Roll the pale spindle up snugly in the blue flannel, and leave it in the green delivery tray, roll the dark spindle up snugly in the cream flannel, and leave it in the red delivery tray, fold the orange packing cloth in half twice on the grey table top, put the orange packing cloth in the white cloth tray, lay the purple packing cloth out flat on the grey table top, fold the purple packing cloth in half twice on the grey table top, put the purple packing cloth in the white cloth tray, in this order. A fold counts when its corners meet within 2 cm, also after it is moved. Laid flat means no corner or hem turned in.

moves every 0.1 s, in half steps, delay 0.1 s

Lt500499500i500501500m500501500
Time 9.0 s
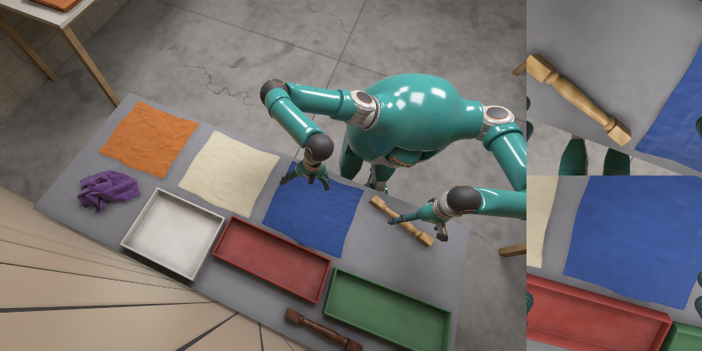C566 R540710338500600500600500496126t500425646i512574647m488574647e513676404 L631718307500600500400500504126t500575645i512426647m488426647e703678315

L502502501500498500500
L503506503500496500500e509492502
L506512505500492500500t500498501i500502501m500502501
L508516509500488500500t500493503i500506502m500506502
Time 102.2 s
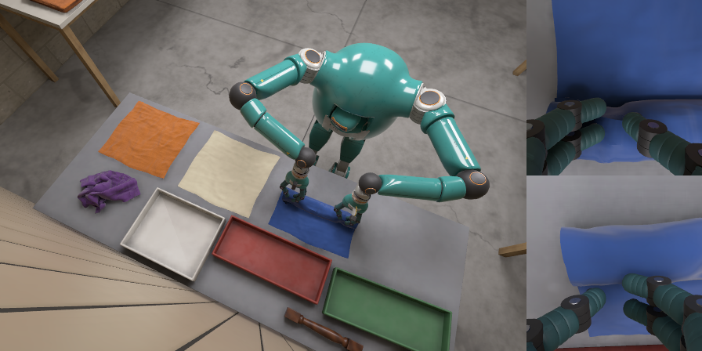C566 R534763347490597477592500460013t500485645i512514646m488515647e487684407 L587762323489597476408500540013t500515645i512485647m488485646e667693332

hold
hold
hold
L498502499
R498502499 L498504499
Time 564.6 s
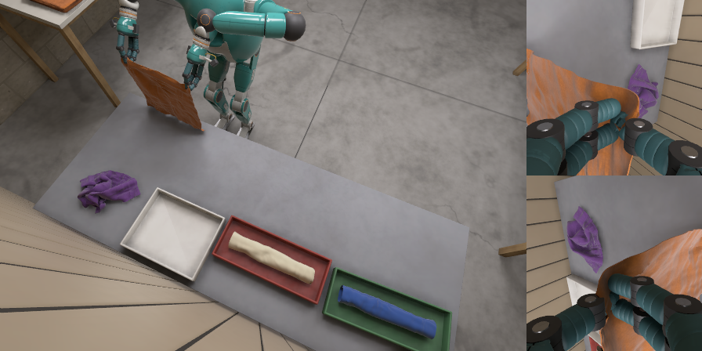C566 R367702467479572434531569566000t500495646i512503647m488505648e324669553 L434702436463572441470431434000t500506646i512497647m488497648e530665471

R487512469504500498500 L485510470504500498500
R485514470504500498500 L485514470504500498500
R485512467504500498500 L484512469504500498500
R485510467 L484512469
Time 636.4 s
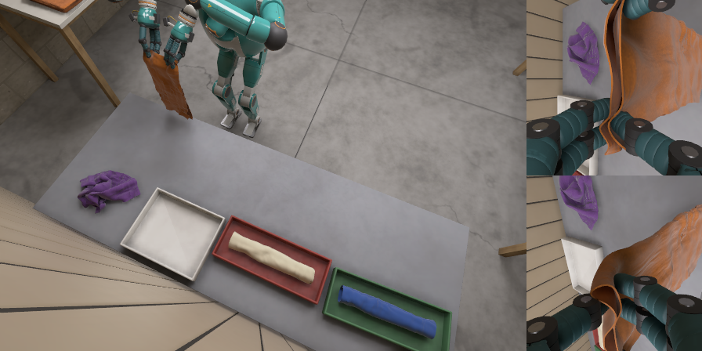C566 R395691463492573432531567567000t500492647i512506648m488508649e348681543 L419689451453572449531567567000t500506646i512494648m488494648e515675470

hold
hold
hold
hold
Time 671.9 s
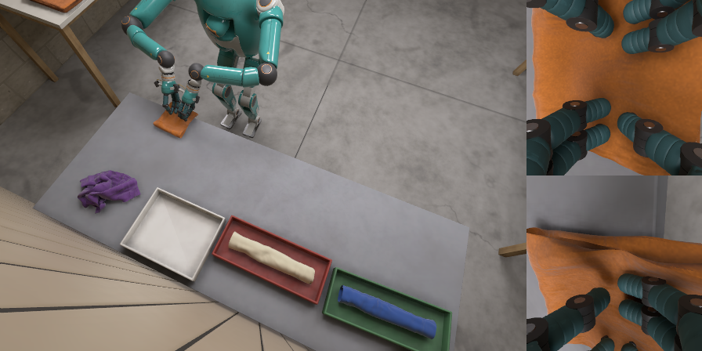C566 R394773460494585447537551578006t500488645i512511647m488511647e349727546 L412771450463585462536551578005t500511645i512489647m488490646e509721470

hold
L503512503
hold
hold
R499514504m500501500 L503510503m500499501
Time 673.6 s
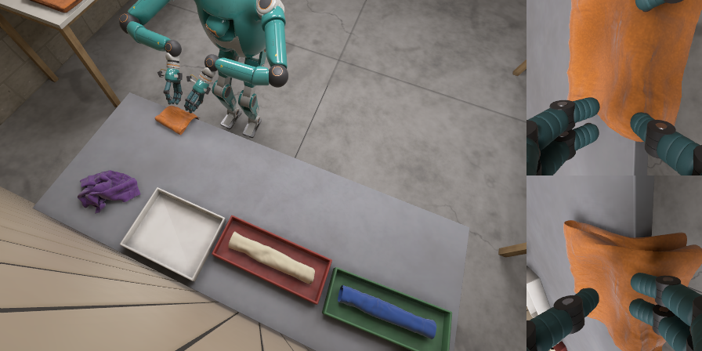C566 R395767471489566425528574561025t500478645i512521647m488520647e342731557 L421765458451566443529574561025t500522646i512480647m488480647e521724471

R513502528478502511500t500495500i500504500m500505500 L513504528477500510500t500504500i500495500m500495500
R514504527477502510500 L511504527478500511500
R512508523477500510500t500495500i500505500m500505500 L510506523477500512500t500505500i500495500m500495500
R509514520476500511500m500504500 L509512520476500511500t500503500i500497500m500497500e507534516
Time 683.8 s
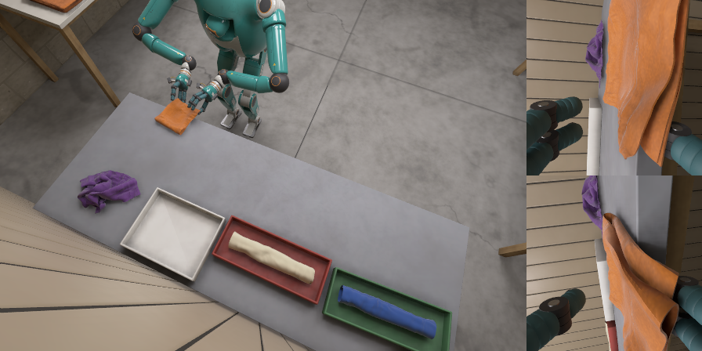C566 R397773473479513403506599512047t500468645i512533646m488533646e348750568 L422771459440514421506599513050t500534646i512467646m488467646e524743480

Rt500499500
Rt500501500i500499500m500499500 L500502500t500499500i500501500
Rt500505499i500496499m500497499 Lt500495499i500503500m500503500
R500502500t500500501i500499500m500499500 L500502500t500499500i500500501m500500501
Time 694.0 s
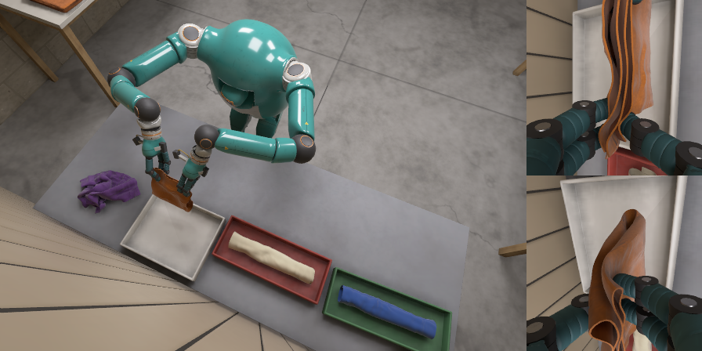C566 R414718345497583444536553577000t500491647i512507648m488508648e374697432 L441717332459583461536553577000t500510646i512495648m488495648e536690358

B526521500
B522518500
B517514500
L500498503 B513510500
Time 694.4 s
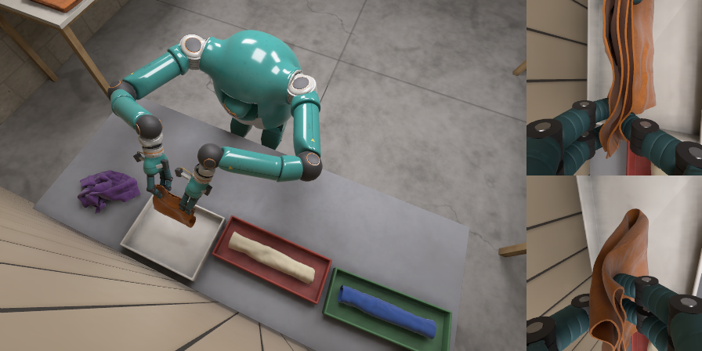C566 R418718330497583444536553577000t500491647i512507648m488508648e377697417 L444717317459583461536553577000t500510646i512495648m488495648e540690344

B508506500
hold
hold
hold
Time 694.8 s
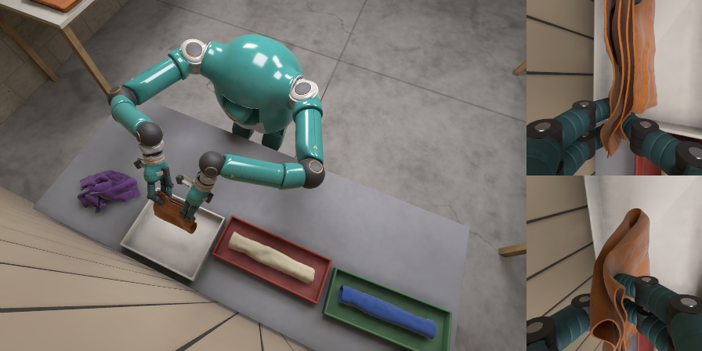C566 R419718326497583444536553577000t500491647i512507648m488508648e379697413 L445717312459583461536553577000t500510646i512495648m488495648e541690339

hold
hold
hold
hold
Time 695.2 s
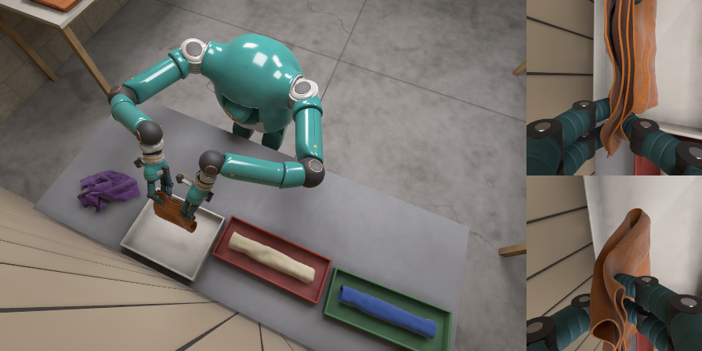C566 R419718326497583444536553577000t500491647i512507648m488508648e378697413 L445716313459583461536554577000t500510646i512495648m488495648e541690339

hold
hold
hold
hold
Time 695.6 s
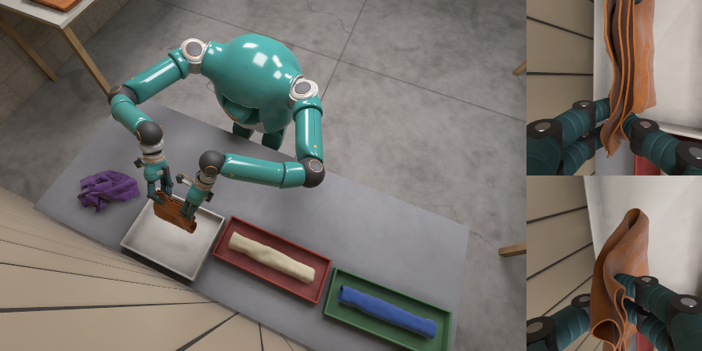C566 R419718326497583444536553577000t500491647i512507648m488508648e378697413 L445716313459583461536554577000t500510646i512495648m488495648e541690339

hold
hold
R499500492 L498500493
R498500483 L497500485
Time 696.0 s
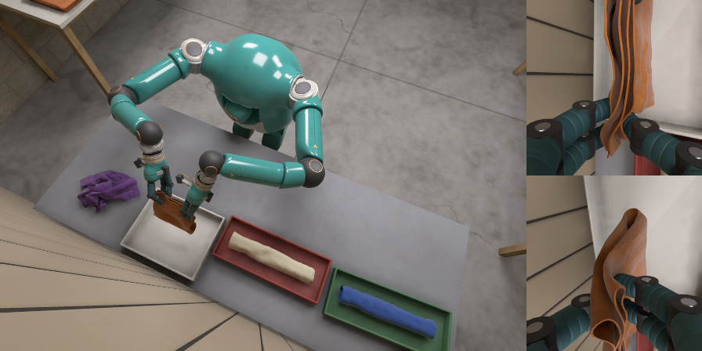C566 R419718326497583444536553577000t500491647i512507648m488508648e378697413 L445716313459583461536554577000t500510646i512495648m488495648e541690339

R496502473 L496502473
R494502467503500500500 L495502465503500500500
R493504461 L493504458
R492506455 L491506454501500498500
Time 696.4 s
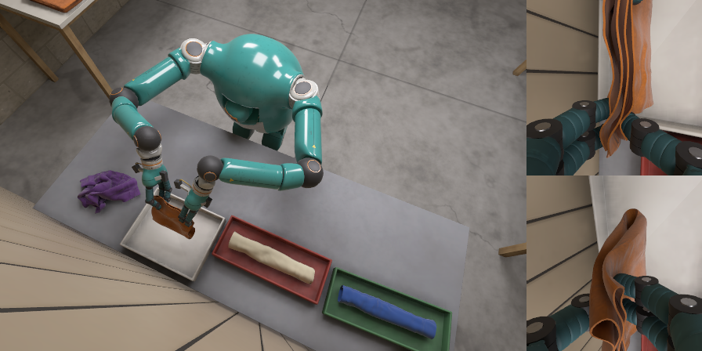C566 R418718321497583445536552577000t500491647i512507648m488508648e381697410 L445717308459583462536553577000t500510646i512495648m488495648e539690339

R491508457500500500500 L490510456501500498500
R491508460501500498500 L490510458
R491510460 L489510460500500500500
R490514461 L487512462501500498500
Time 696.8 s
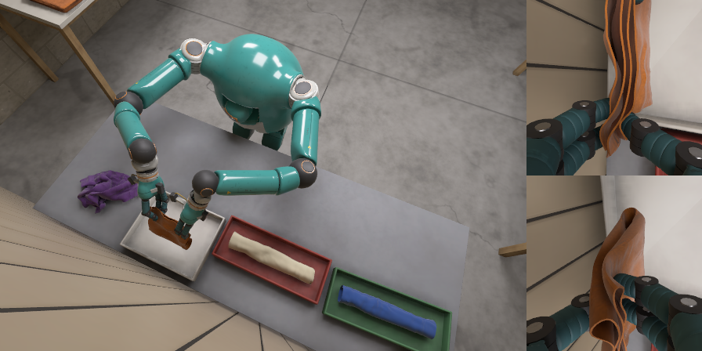C566 R416720312498584446537551578000t500491647i512507648m488508648e386696406 L443719298460584463536551578000t500510646i512495648m488495648e535691339

R488514464500500500500 L486514466
R486516466503500500500 L485516467503500500500
R486520466 L485520467
R485526465501500498500 L485524465501500498500
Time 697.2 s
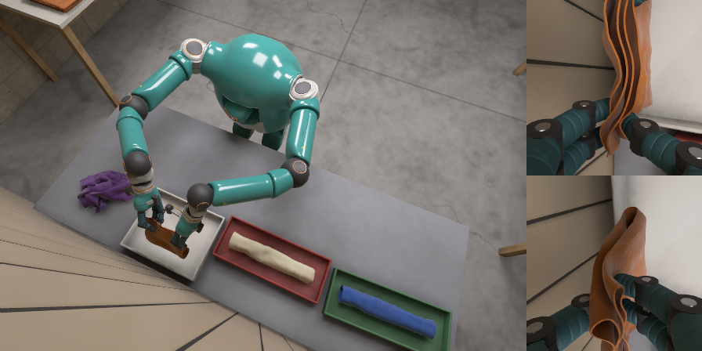C566 R414723304498585447537550579000t500491647i512507648m488508648e392696402 L440722290461585465537550579000t500510646i512495648m488495648e528692340

R485532467501500498500 L484532466501500498500
R487534472503500500500 L484534472503500500500
R491538480 L491538480
R494540488 L494538488
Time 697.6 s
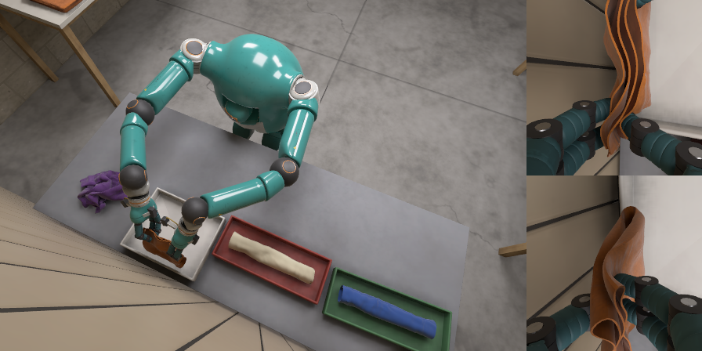C566 R410730297499586449537548579000t500491647i512507648m488508648e398697398 L437728283462586466537548580000t500510646i512495648m488495648e521695342

R497538495 L498538496497500500500
R500532497497500500500 L498534499496500502500e514514496
R500526500494500501500 L500526500496500502500
R499520502 L502518501
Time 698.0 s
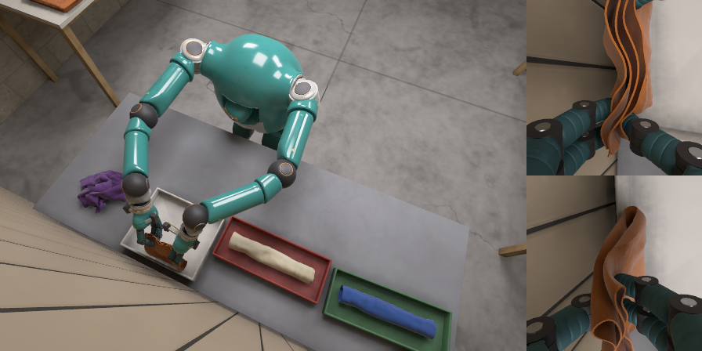C566 R410738295499586448537548579000t500491647i512507648m488508648e399701398 L436736282461585465537549579000t500510646i512495648m488495648e520698342

R500508500 L500510500499500502500
L500504500
hold
hold
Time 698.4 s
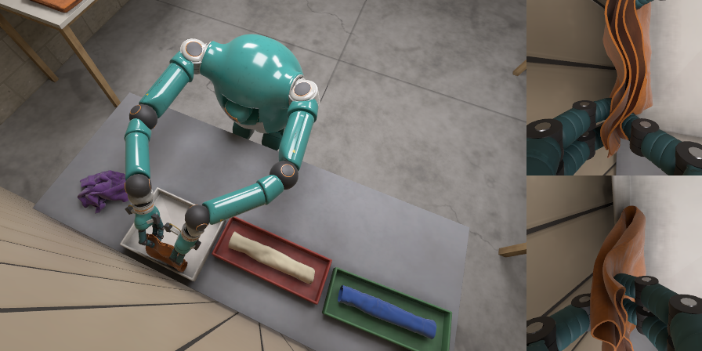C566 R410740295498585447537550578000t500491647i512507648m488508648e398704398 L436739282460585464536550578000t500510646i512495648m488495648e522700341

hold
hold
hold
R502502501499500502500 L502502501
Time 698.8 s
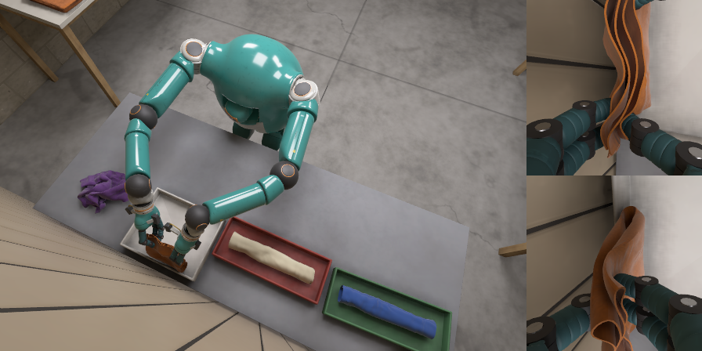C566 R410740295498585447537550578000t500491647i512507648m488508648e398704398 L436739282460585464536550578000t500510646i512495648m488495648e522700341

R500506503 L500506503
R501510506 L502508504497500500500
R502510504497500500500 L502510504
R502508504 L503510505497500500500
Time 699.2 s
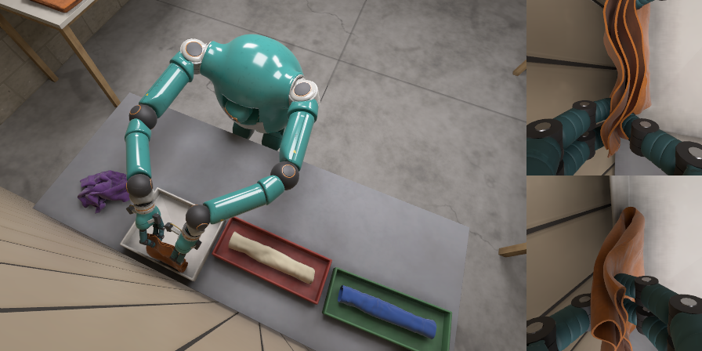C566 R410741296498584446536551578000t500491647i512507648m488508648e397705399 L436740282460584464536551578000t500510646i512495648m488495648e523700341

R503510505499500502500 L503510505
R502510507499500502500 L505510504499500502500
R503510505497500500500 L503510505
R502510504497500500500 L503510505499500502500
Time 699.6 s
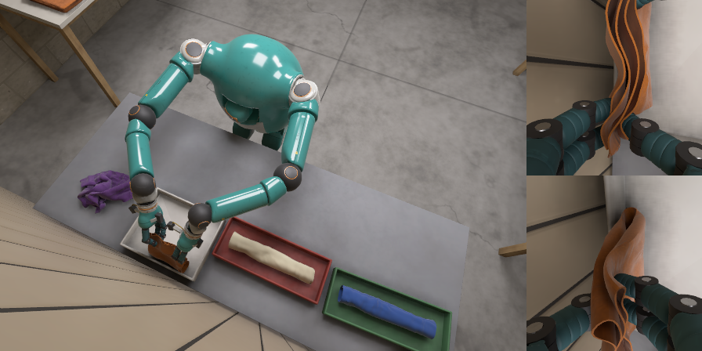C566 R410744297497584445536552577000t500491647i512507648m488508648e395707400 L437742283460584462536552577000t500510646i512495648m488495648e525702341

R503510505 L502510507497500500500
R502510507499500502500 L503510505497500500500
R502510507 L503510505
R501510506496500502500 L503510505499500502500
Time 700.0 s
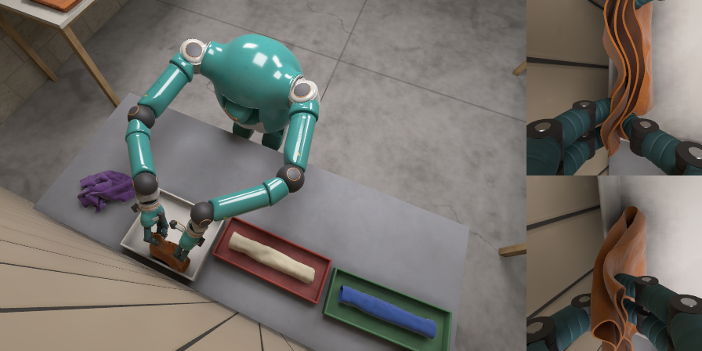C566 R411746298497583444536554577000t500491647i512507648m488508648e393709402 L437744284459583461536554576000t500510646i512495648m488495648e528704340

R503508505 L502510507
R503510505 L502510507496500502500
R503510505499500502500 L503510505
R502510507 L505510507
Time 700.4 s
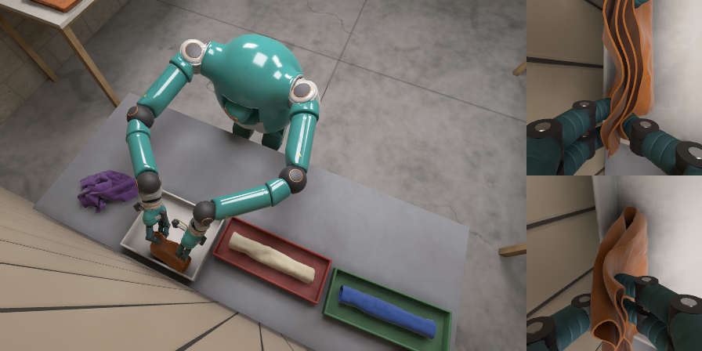C566 R412748299496582442535555576000t500491647i512507648m488508648e391711403 L438746286458581460535555575000t500510646i512495648m488495648e530705340

R502508507497500500500 L503508505499500502500
R502510507 L503508505497500500500
R503510505499500502500 L504510508497502500500
R503508505499502502500 L504510508
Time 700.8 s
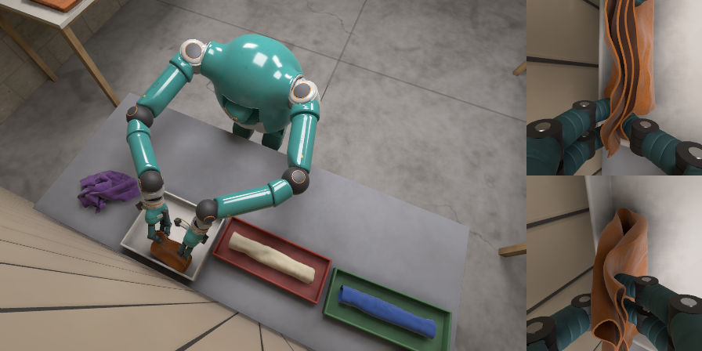C566 R412749301495581441535557575000t500491647i512507648m488508648e390712404 L439748286458581459535557575000t500510646i512495648m488495648e532706340

R503508505497500500500 L503510505499500502500
R502510507496500502500e491502508 L503508505
R502510507 L504508508497500500500
R504508508 L504508508497500500500
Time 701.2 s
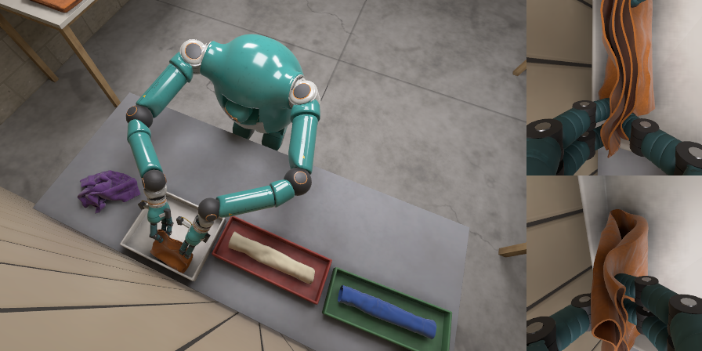C566 R413752302494579439534559573000t500491647i512507648m488508648e389714406 L439750288457580458535558574000t500510646i512495648m488495648e534708340

R504510508497500500500 L505512507497500500500
R502508507 L502508507
R502508507 L502508507499500502500
R504508508499500502500 L504508508497500503500
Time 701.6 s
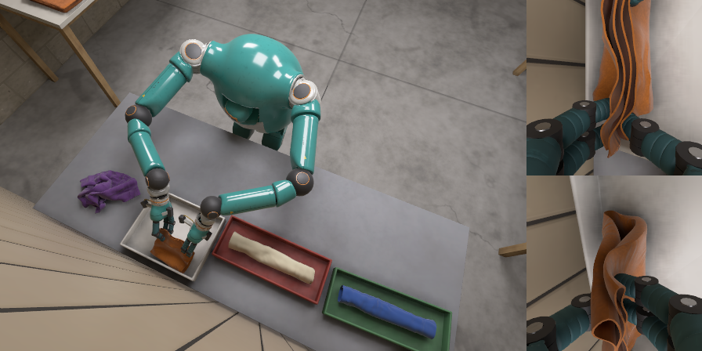C566 R413754304494578438534560572000t500491647i512507648m488508648e387715407 L440752290457579456535559572000t500510646i512495648m488495648e536709340

R504510508 L505508507
R504508508497500500500 L505508507497500500500
R504508508497500500500 L504508508497500500500
R502508507497500500500 L504508508
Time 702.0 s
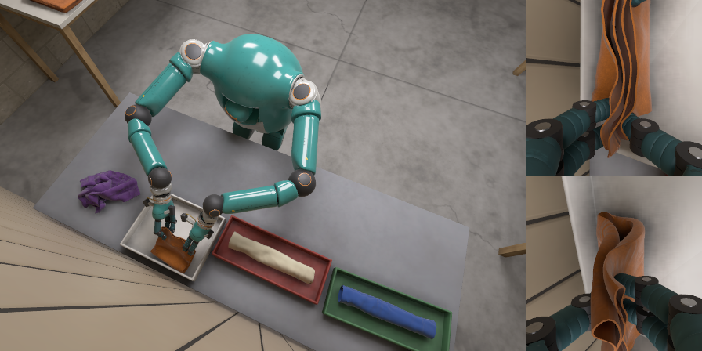C566 R414755305493578437534561572000t500491647i512507648m488508648e386716408 L441753291456578455534561572000t500510646i512495648m488495648e538710340

R502508507497500503500 L504508508499500502500
R502508507 L504508508497500500500
R504508508497500500500 L504510508497500500500
R504508508497500500500 L505508507
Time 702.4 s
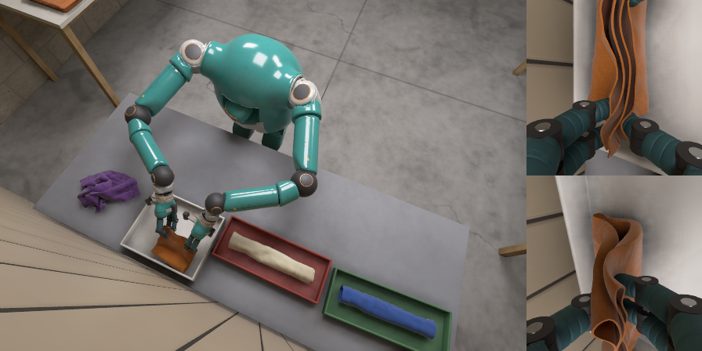C566 R415757307492576436533563571000t500491647i512507648m488508648e385718410 L442755293455577454534562571000t500510646i512495648m488495648e540712340

R504508508 L504508508499500502500
R504508508499500502500 L504506508497500503500
R504510508 L505508507
R505510507497500500500 L503508505497500500500
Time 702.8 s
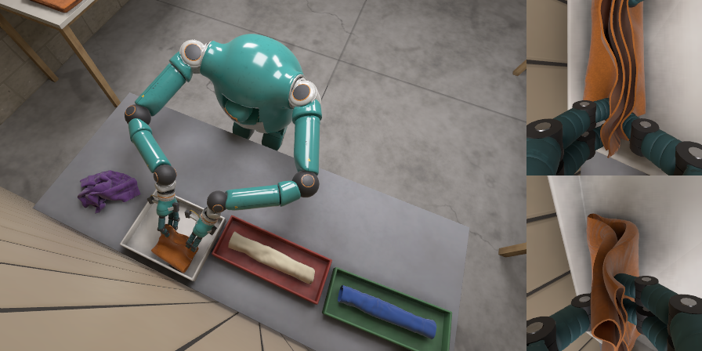C566 R416759309492575435532564570000t500491647i512507648m488508648e384719411 L442757295455575452533564569000t500510646i512495648m488495648e542713340

R502508507497500500500 L502508507497500500500e506498499
R502508507497500500500 L504510508497500500500
R504506508497500500500 L504508508
R504508508499500502500 L504510508499500502500
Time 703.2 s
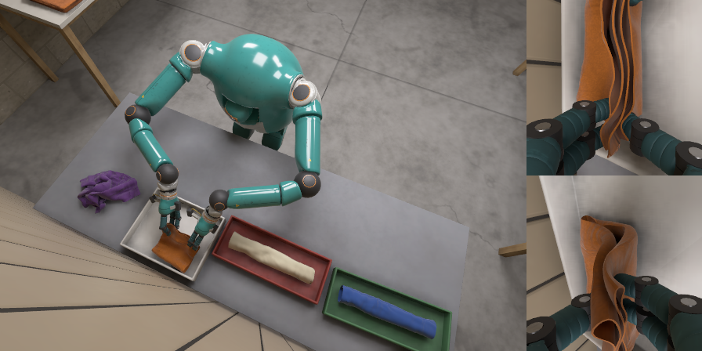C566 R417761310491574433532566568000t500491647i512507648m488508648e383721412 L443759296454574451533566568000t500510646i512495648m488495648e543714340

R502508507499500502500 L504508508499500502500
R504508508497500500500 L504508508499500502500
R504508508497500500500 L505508507497500500500
R502508507 L505508507
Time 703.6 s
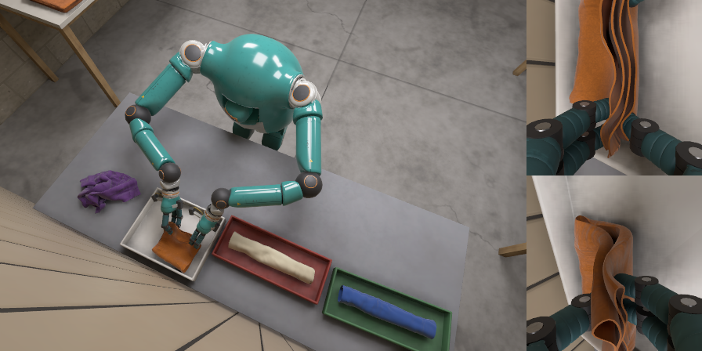C566 R417762312491573432532567567000t500491647i512507648m488508648e382723414 L444761298454573450532567567000t500510646i512495648m488495648e544715340

R503508505499500502500 L504508508
R504510508 L502510507499500502500
R504510508499500502500 L503508505
R502508507497500500500 L505508507497500500500
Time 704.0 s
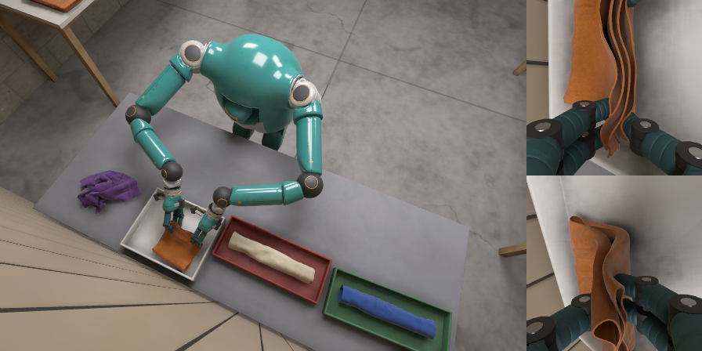C566 R418764313490572431531568567000t500491647i512507648m488508648e382724415 L445763300453572449532568567000t500510646i512495648m488495648e546717340

R504508508497500500500 L504508508
R504508508 L504510508499500502500
R502508507499500502500 L504508508499500502500
R503508505 L505508507
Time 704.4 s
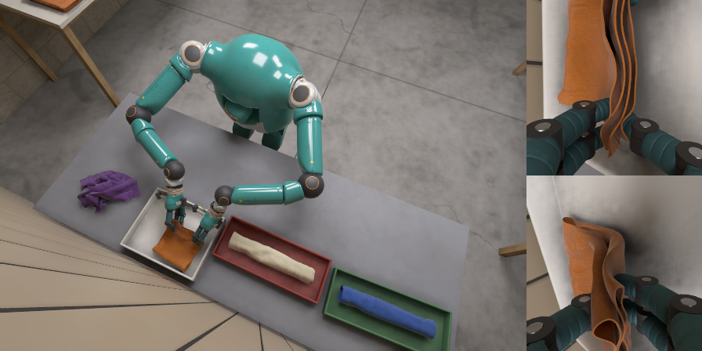C566 R419766315490571430531569566000t500491647i512507648m488508648e382726416 L445764301453571448531569566000t500510646i512495648m488495648e547718341

R504510508497500500500 L505508507497500500500
R504510508 L504510508
R502508507499500502500 L504508508499500502500
R503506505 L502506507499500502500
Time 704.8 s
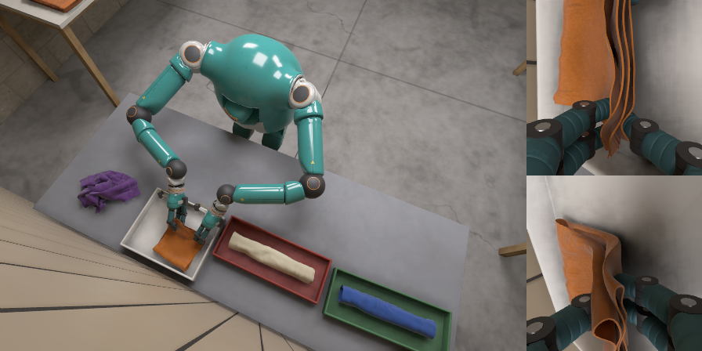C566 R420768316490570429530570565000t500491647i512507648m488508648e381727417 L446766302452570447531570565000t500510646i512495648m488495648e548720341

R503506505499500502500 L502506504
R502504504
R499502502 L502502501
hold
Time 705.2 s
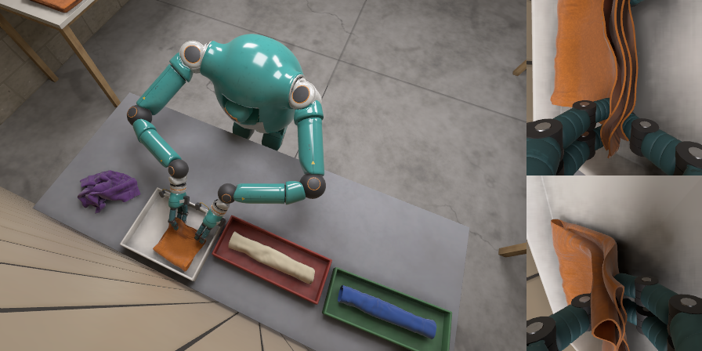C566 R420769318489569429529571564000t500491647i512507648m488508648e381728418 L447767304452570446530570564000t500510646i512495648m488495648e549721342

hold
L500500500
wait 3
R500498497t500513494i500491496m500489495 L498500499t500488495i500509495m500510495
R498498496501500498500t500509496i500494497m500493496 Lt500492497i500505497m500505497
R498498496t500497498i500505499m500503498 L498498496t500502499i500494499m500494499
R498498496t500497499i500504499 Li500495499m500495499
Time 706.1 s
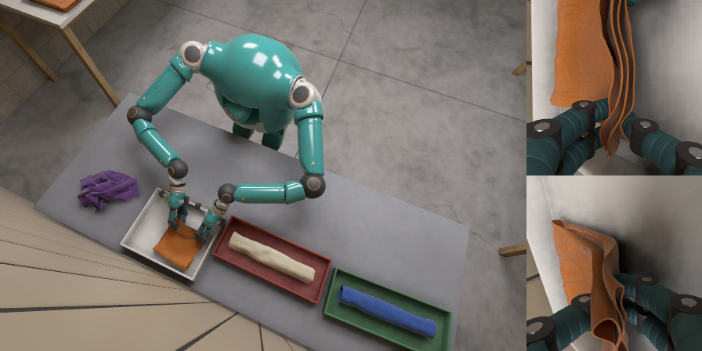C566 R420769317489569429530570564000t500491647i512507648m488508648e381728417 L446768304452570447530570564000t500510646i512494648m488494648e549721342

R498498496t500494499i500507499m500506499 L498498496t500506500i500492499m500492499
R499498494501500498500i500504500m500504500 L498500496i500495499m500495499
R499498494t500493500i500507500m500507500 L498500496t500507500i500492500m500492500
R498498496t500498500i500502500m500502500 L498498496501500498500t500502500i500498500m500498500
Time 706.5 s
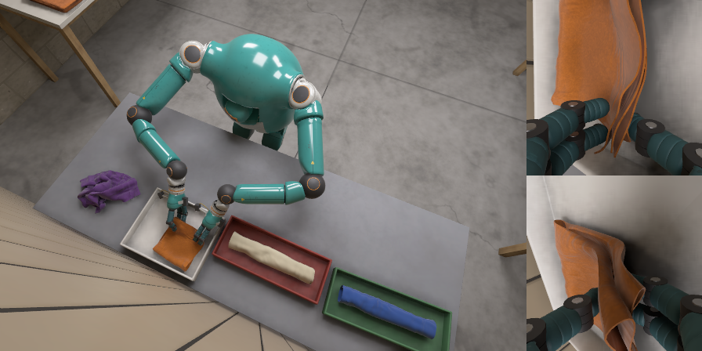C566 R419769316490570429530570565010t500486645i512513647m488513646e381727417 L446767303452570447531570564010t500515646i512487646m488487646e548721341

R498500496t500496500i500505500m500505500 Lt500504500i500495501m500495501
R497500497 Li500497500
R498500499 Lm500497500
hold
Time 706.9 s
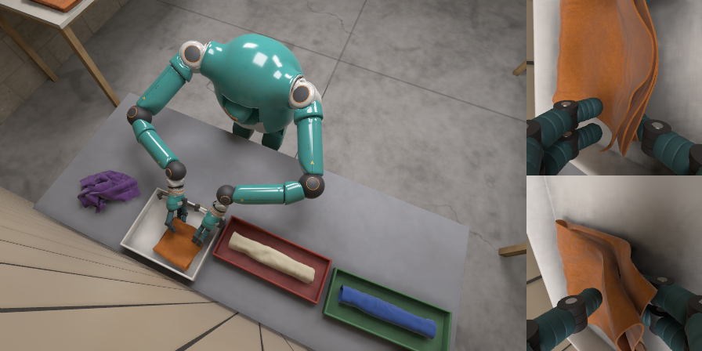C566 R419768315490570429530570565019t500481645i512518647m488518646e382727416 L446767302452570447531570565020t500519646i512482647m488482647e548720341

hold
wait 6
R502500501501500498500 L500500500502500501500
R503500503 L500500503503500500500
R503498505504500498500t500499500i500501500m500501500 L503500505504500498500t500501500i500499500m500499500
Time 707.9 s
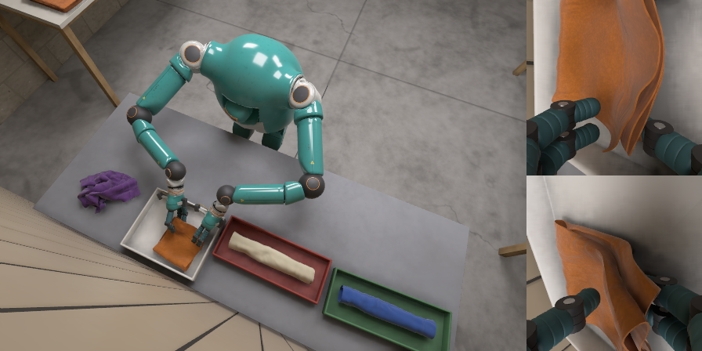C566 R419768315490570430531569565022t500480645i512519647m488519647e382727417 L446767302452570447531570565022t500520646i512481647m488481646e548720341

R504498508507500498500 L504498508505500497500
R505496509508500496500t500498500i500502500m500502500 L504496508507500498500t500502500i500498500m500498500
R505498509508500496500m500501500 L502496510507500498500t500501500m500499500
R505498509508500496500 L504498511508500496500i500499500
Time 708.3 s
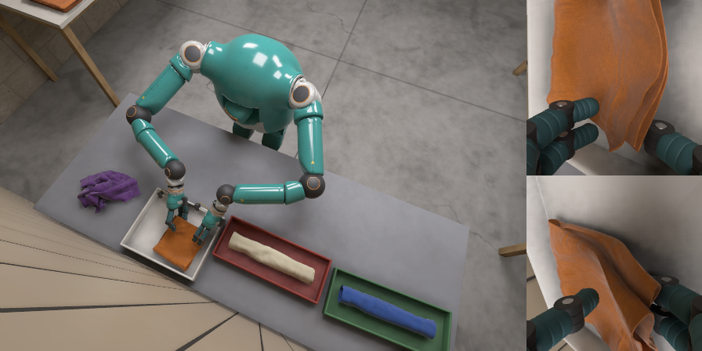C566 R420768317492574433532565568024t500479645i512520647m488520647e381726416 L447767304454573451532566568025t500522646i512480647m488480646e548719341

R504498511507500498500 L505498509508500496500
R504496511505500497500 L504498508507500498500
R505498509505500497500 L504498508507500498500e500488497
R505498509507500498500 L504496508505500497500
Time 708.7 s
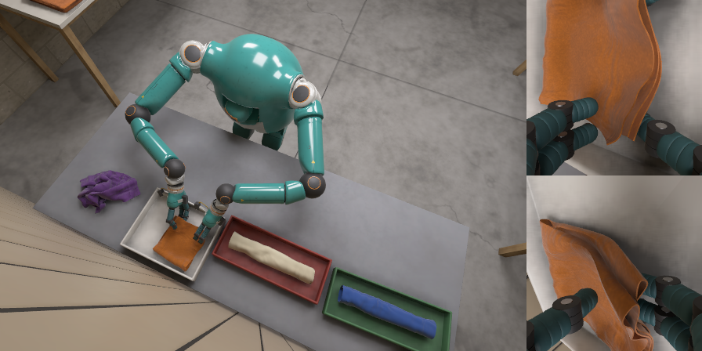C566 R421767320494577437534561571026t500478645i512521647m488521647e381725416 L448766306455577455533562571025t500522646i512479647m488479646e548718341

R504496508507500498500 L504496508505500497500
R504496508505500497500 L504498511507500498500
R502496510505500497500 L505496509507500498500
R504496511507500498500 L504496508505500497500
